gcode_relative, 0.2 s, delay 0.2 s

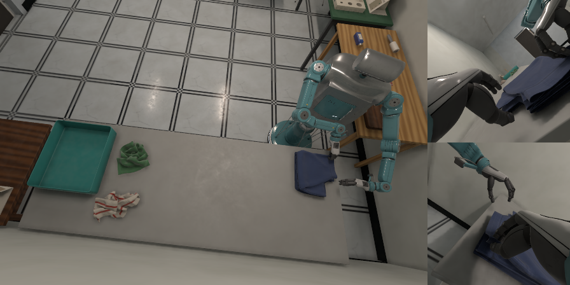R 377 153 860, 13 19 -97, 94 29 18, 6, tips 16 37 123, 21 57 124, 4 60 124. L 549 266 887, 24 -62 -74, -26 70 -67, 61, tips 15 -8 125, 21 -84 126, 4 -84 125. Base. Camera 1213 -471 2195, -37 -12 -92, -44 89 6

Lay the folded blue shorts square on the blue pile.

T1 G91 G1 X-2.7 Y-1.1 Z-0.9 A0.0 B0.0 C0.0 S25.8
T1 M100 (thumb) 0.3 -3.5 0.6
T1 M100 (index) 0.0 2.8 -0.2
T1 M100 (middle) 0.0 3.1 -0.3
T2 G91 G1 X0.0 Y0.0 Z0.0 A0.0 B0.0 C0.0 S60.6
